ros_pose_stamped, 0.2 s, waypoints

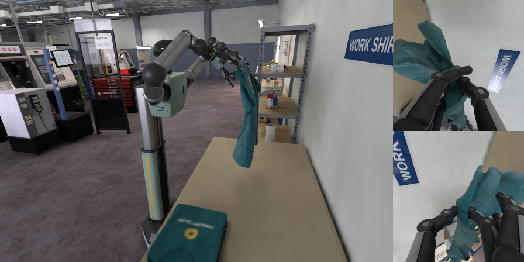R 552 -182 708, 79 31 -53, -50 -19 -85, 0, tips 0 -8 143, 23 78 145, 0 5 144, -23 78 145. L 550 191 705, 79 -29 -54, 51 -18 84, 0, tips 0 -9 139, 23 15 139, 0 -19 153, -23 13 140. Base. Camera 685 -1312 822, -29 88 -36, 95 30 -3
right_pose: {position: {x: 0.5519, y: -0.1816, z: 0.7083}, orientation: {x: -0.721, y: 0.497, z: -0.271, w: 0.400}}
right_gripper: {position: 0.0000}
right_thumb: {thumb_x: 0.0000, thumb_y: -0.0080, thumb_z: 0.1425}
right_index: {index_x: 0.0230, index_y: 0.0777, index_z: 0.1448}
right_middle: {middle_x: 0.0000, middle_y: 0.0053, middle_z: 0.1445}
right_ring: {ring_x: -0.0230, ring_y: 0.0775, ring_z: 0.1451}
left_pose: {position: {x: 0.5499, y: 0.1910, z: 0.7051}, orientation: {x: 0.718, y: 0.506, z: 0.272, w: 0.393}}
left_gripper: {position: 0.0000}
left_thumb: {thumb_x: 0.0000, thumb_y: -0.0089, thumb_z: 0.1389}
left_index: {index_x: 0.0230, index_y: 0.0151, index_z: 0.1386}
left_middle: {middle_x: 0.0000, middle_y: -0.0189, middle_z: 0.1525}
left_ring: {ring_x: -0.0230, ring_y: 0.0128, ring_z: 0.1402}
base: {forward: 0.0000, left: 0.0000, turn_left: 0.000}

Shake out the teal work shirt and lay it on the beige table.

right_pose: {position: {x: 0.5648, y: -0.1846, z: 0.7123}, orientation: {x: -0.719, y: 0.501, z: -0.274, w: 0.396}}
right_thumb: {thumb_x: 0.0000, thumb_y: 0.0167, thumb_z: 0.1266}
right_index: {index_x: 0.0230, index_y: 0.0782, index_z: 0.1451}
right_middle: {middle_x: 0.0000, middle_y: -0.0322, middle_z: 0.1155}
right_ring: {ring_x: -0.0230, ring_y: 0.0771, ring_z: 0.1455}
left_pose: {position: {x: 0.5620, y: 0.1917, z: 0.7103}, orientation: {x: 0.717, y: 0.507, z: 0.273, w: 0.394}}
left_thumb: {thumb_x: 0.0000, thumb_y: -0.0248, thumb_z: 0.1258}
left_index: {index_x: 0.0230, index_y: 0.0147, index_z: 0.1380}
left_middle: {middle_x: 0.0000, middle_y: 0.0181, middle_z: 0.1362}
left_ring: {ring_x: -0.0230, ring_y: 0.0144, ring_z: 0.1382}
base: {forward: -0.0009, left: -0.0001, turn_left: -0.001}
